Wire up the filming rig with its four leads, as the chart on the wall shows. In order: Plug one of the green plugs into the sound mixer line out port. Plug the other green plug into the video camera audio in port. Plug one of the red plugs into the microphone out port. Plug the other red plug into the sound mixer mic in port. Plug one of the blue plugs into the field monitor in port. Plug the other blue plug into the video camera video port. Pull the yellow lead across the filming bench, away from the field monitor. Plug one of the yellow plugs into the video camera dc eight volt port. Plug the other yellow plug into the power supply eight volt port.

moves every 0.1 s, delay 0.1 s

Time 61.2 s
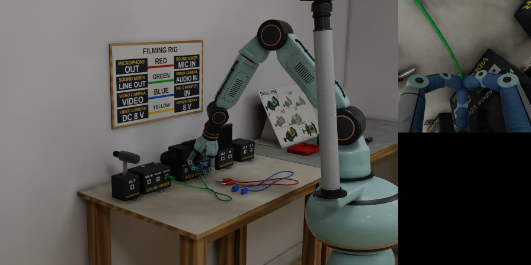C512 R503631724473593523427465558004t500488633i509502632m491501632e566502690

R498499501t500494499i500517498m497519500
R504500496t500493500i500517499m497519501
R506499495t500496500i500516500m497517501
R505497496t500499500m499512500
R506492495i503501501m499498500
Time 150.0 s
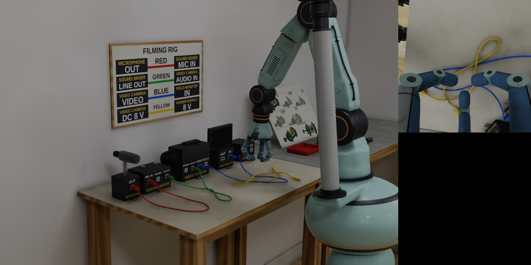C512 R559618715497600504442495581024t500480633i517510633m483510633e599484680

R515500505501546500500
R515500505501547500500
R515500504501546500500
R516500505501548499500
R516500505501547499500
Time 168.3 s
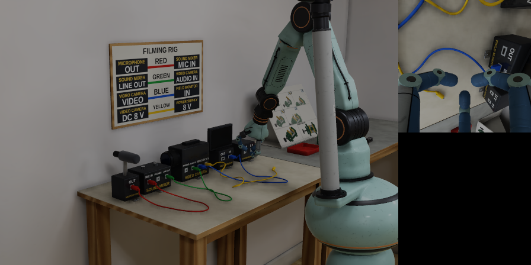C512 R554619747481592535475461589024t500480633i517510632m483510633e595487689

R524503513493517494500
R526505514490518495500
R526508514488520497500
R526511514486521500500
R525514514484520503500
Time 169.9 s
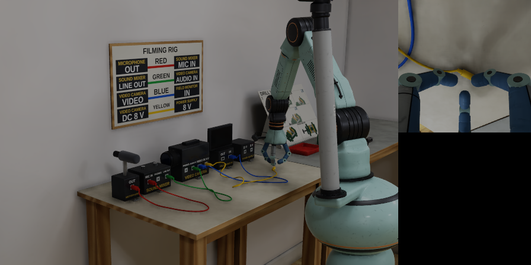C512 R580635760500600500529500596024t500480633i517510632m483510633e596500713

R495504493
R495505492
R495506493
R497508496
R499510499
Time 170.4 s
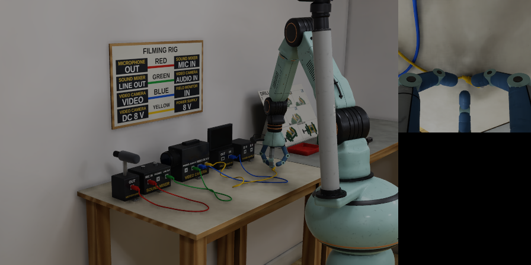C512 R578637756500600500529500596024t500480633i517510632m483510633e594500713

R500510500
R500509500
R500507500
hold
hold
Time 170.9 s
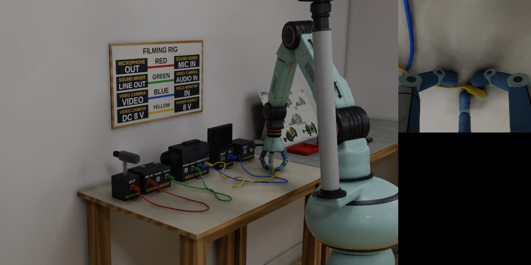C512 R578642756500600500529500596024t500480633i517510632m483510633e592503716

Rt500506500i496497500m504497500
hold
Rt500505500i496497500m504497500
Rt500504500i496498500m504498500
Rt500504500i496498500m504498500
Rt500501499i497499498m503499498
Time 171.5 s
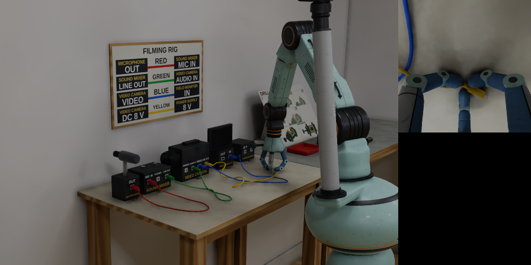C512 R578642756500600500529500596012t500487633i513507633m487507633e592503716

R500501500t500505497i492496495m508496495
Rt500508494i487493491m513493491
Rt500508494i488493491m512493491
Rt500504497i492496495m508496495
Rt500502500i495499498m505498498
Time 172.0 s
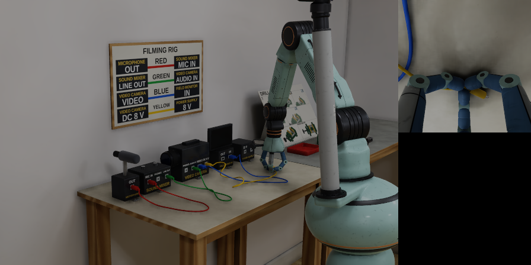C512 R578642756500600500529500596003t500491630i509504631m491504631e592503716

R500497500
R500494500
R500491500
R500488500t500502499i495499498m504499498
R500485500t500501499i496499498
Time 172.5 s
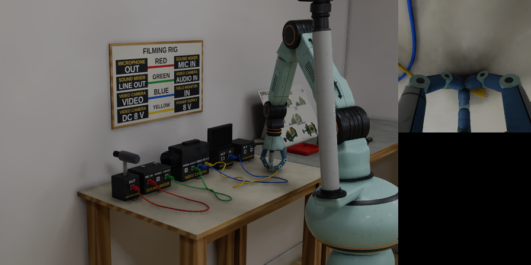C512 R578639756500600500529500596004t500491632i509504632m491504632e593501715

R500485500i496499499m503499499
R500491500t500501500i497499499
hold
hold
R500500500i496499498
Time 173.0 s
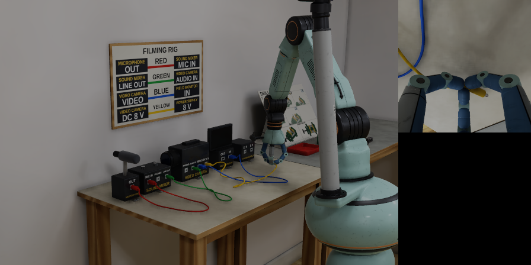C512 R578634756500600500529500596004t500491632i509504632m490504633e595498711

R500499500500499500500i497499498
R500495504500496500500i497500499m503500499
R500490509501491500500i498500499
R500483518502480499500m502500499
R499479525502470499500
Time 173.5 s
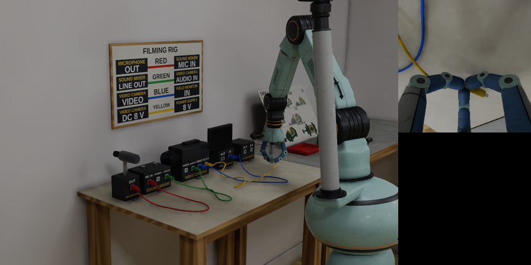C512 R578632758499600500522500598004t500491632i509504633m490505633e595498710

R499481530502465500500t500499500i498500499
R500487531502464500500
R500493534503462500500
R499500534503463501500
R497506535502464501500
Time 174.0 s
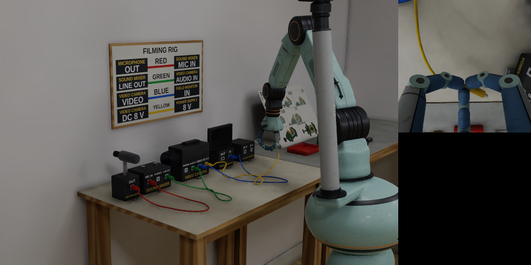C512 R577623774498600504458495591005t500490632i509505633m490505633e597499713

R494511535502468501500
R492515529502479501500
R491517521501490501500
R492513511t500501500
R494508506501499500500
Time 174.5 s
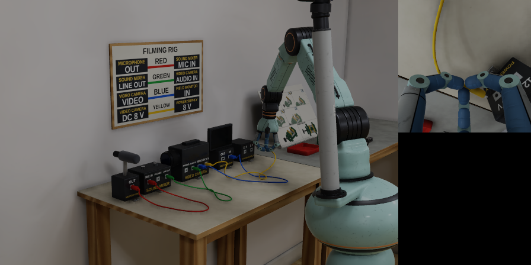C512 R574630791494600504421492561005t500490632i509505633m490505633e596509725

R497504503
hold
hold
Rm502500499
hold
R499500501
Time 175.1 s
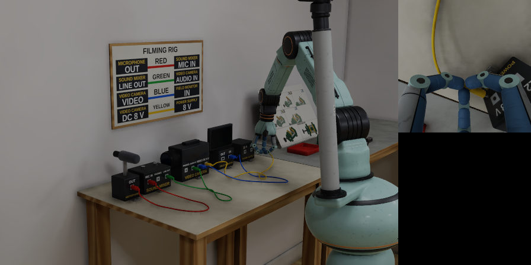C512 R572632793494600505421492561004t500491632i509505633m490505633e595512727

R497501503
R496501503
R496501503
R496500503
R496500503
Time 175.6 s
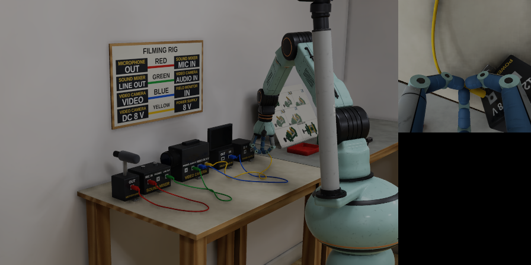C512 R571632794494600505421492561004t500491632i509505633m490505633e594513727

R497500502
R498500502
R497500502
R497500503
R497500503
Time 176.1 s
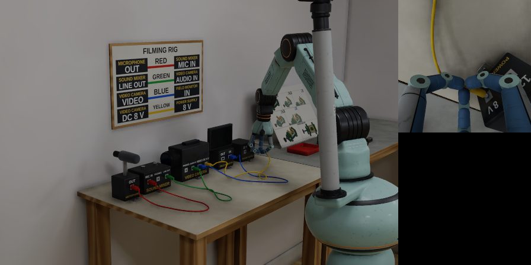C512 R569632795494600505421492561004t500491632i509505633m490505633e593514728

R497500503
hold
hold
Ri498501500
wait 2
R502500498
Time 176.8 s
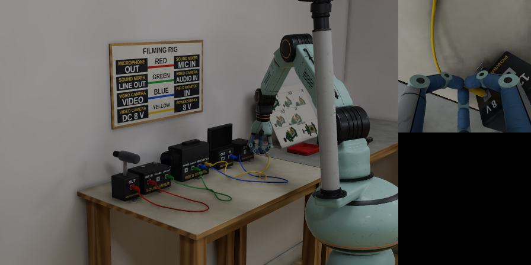C512 R569633796494600505421492561004t500490633i509503633m490504633e593515729

R505500495
R507500494
R508500494
hold
hold
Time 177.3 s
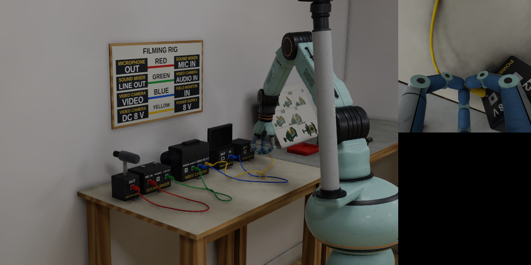C512 R571633793494600505421492561004t500491632i509504633m490505633e594513727

R500500500
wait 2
R498499502
R495499504
R495499504
R497500503
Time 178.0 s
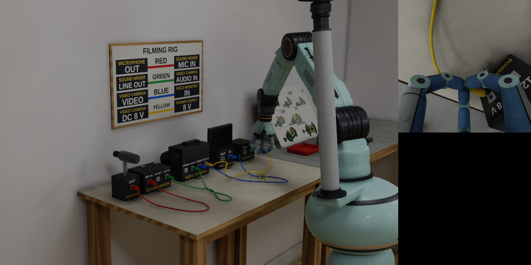C512 R570632794494600505421492561004t500491632i509504633m490505633e594513728

R498500502
R497500502
R497500502
R498500502
R498500502t500499500i500501499
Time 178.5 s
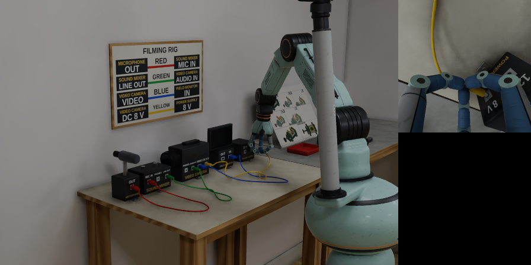C512 R569632795494600505421492561004t500491632i509504633m490504633e593514728

R497500502m501501500
Ri499502499m501502500
hold
R500500500i499503500m502503500
hold
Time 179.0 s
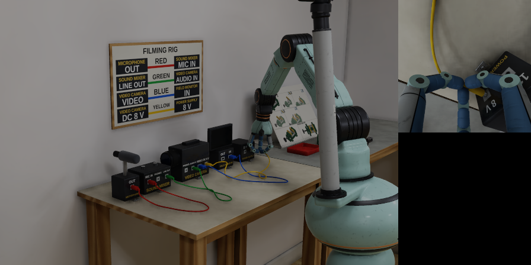C512 R569632796494600505421492561005t500490632i510504632m490503633e593514728

Ri498503500m502503500
Rm502503500
hold
Rm502504500
R498500501502500502500
R498500502504500505500i497502500
R498499502506501507500
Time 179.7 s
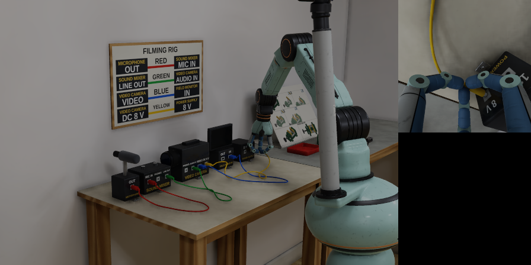C512 R568632796492599507421489561005t500490632i510505633m491504633e593514728

R497499502506501507500
R497499502506500507500
R497499503506500507500m503504499
R497499504505501505500
R495498505
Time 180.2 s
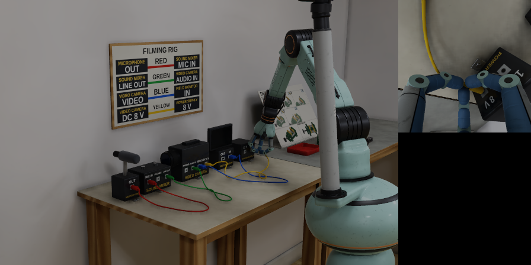C512 R568632796479596517424473560005t500489633i510504633m490504633e596510726

R494498505i496504498
R493498506t500501500m504505499
R493499507t500502500m504506499
R492498508i495506499m505507500
R492499507i494506499m505507500
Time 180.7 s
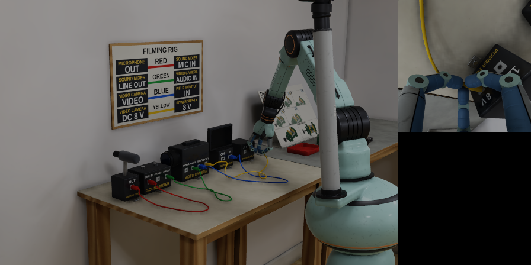C512 R566632797479596518425472560006t500489633i511503632m490503632e596510726

R492498508t500503500m505508500
R492499508m505509500
R492499508i493508499
Rt500504499m505510500
Ri493509499m505511500
Rt500502499i495511499m503513500
R496500504t500497499i500514499m498516500
R502500498t500496499i501515499m497517500
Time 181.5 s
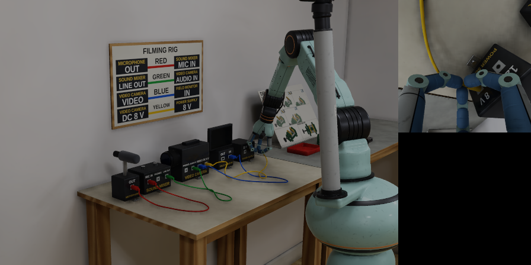C512 R566631798479596518425472560006t500488633i511502632m490502632e596511726

R504500496t500495499i501516499m498517500
R504498496i501513500m499513500
R506493495t500498500i502503500m498499500
R506486495i502494502m499493501
R507479494t500500501i502492502m500491501
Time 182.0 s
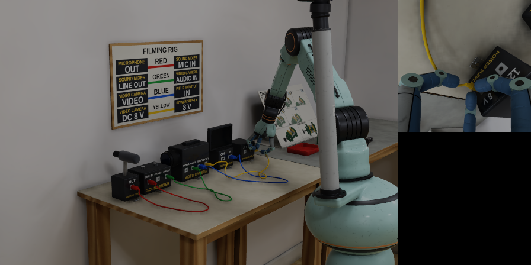C512 R568631796478596519425471559026t500483632i512519631m487520632e597508724

R508475493t500496501i505495501m496495500
R508476493t500485502i515504502m485504502
R507482493499500499500t500484503i515507504m485506504
R510479492498500498500
R514470488497501497500
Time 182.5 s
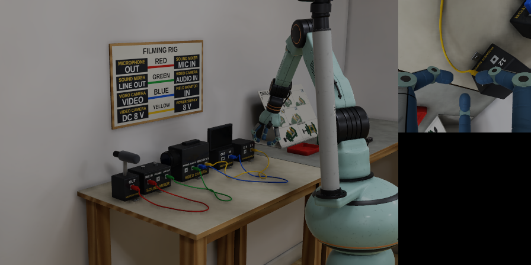C512 R572618792479596519425472559044t500470635i526515635m474515635e600500717

R518462484497502497500
R519461483496502497500i501500500m499501500
R518462484496502496500
R518462485496502496500t500499501
R516467486496501497500
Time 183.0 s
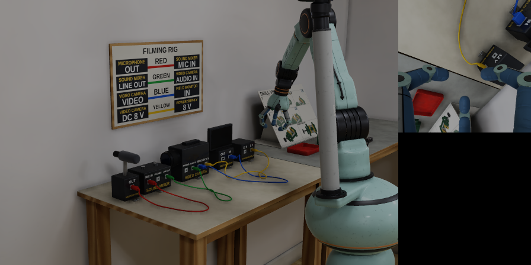C512 R582599784485598514425479563054t500466636i531518637m470518637e605491703

R513473488497501497500
R509481492
R505488496
R502494499499500500500
R500498500
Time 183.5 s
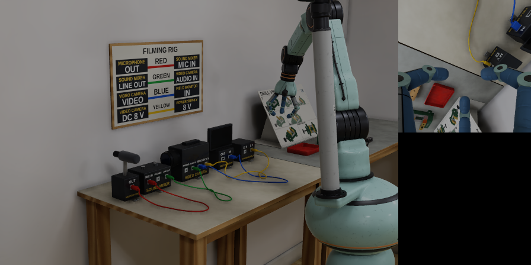C512 R588586778489599510426485565055t500465637i531518637m469518637e608486694

hold
hold
hold
hold
hold
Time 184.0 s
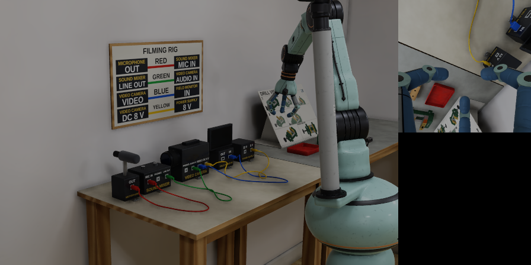C512 R588586778489599510426485565055t500465637i531518637m469518637e608486694

hold
hold
hold
hold
hold
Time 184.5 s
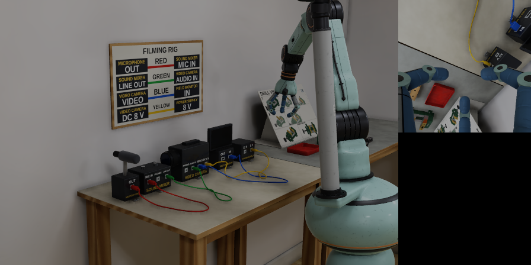C512 R588586778489599510426485565055t500465637i531518637m469518637e608486694

done
